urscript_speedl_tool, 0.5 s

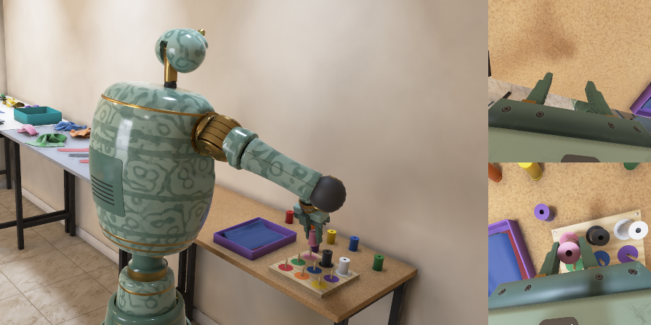R 284 680 1524, 24 94 23, 70 0 -72, 32. L -193 597 1959, 1 100 0, 76 -1 -65, 60. Base. Camera 754, 2 28 96, 100 -8 0

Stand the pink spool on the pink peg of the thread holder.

speedl(in_tool([0.003, -0.011, 0.014, 0.00, 0.00, 0.00]), a=5) # right
rq_move(191) # right
speedl(in_tool([0.000, 0.000, 0.000, 0.00, 0.00, 0.00]), a=5) # left
rq_move(116) # left
set_base([0.000, 0.000, 0.000])
